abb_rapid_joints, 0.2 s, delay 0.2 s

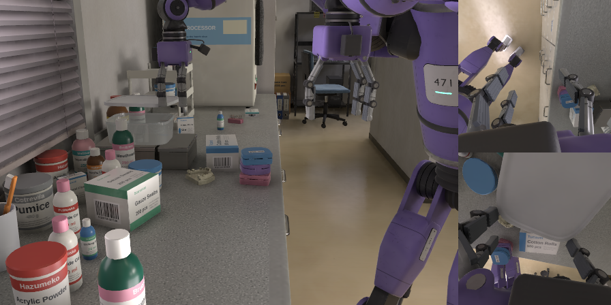R joints 45 131 -58 101 129 -58 29, 366 -589 192, 0 2 -100, -69 -72 -2, 126. L joints 116 34 -67 127 -80 93 -4, 313 -97 232, 0 -1 -100, 84 -54 0, 92. Torso joints 462. Camera 1025 426 407, -61 -74 -29, -77 64 -1
T_ROB_R: MoveAbsJ [45.3,130.7,-57.5,101.1,128.6,-58.1,28.9], vmax, fine, tool0;
T_ROB_R: g_MoveTo 126.0;
T_ROB_L: MoveAbsJ [116.2,33.7,-66.8,127.1,-80.2,92.7,-3.5], vmax, fine, tool0;
T_ROB_L: g_MoveTo 92.5;
Set_torso [462.0];

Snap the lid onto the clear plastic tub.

T_ROB_R: MoveAbsJ [48.2,129.8,-65.0,94.0,130.4,-58.9,9.7], vmax, fine, tool0;
T_ROB_R: g_MoveTo 115.5;
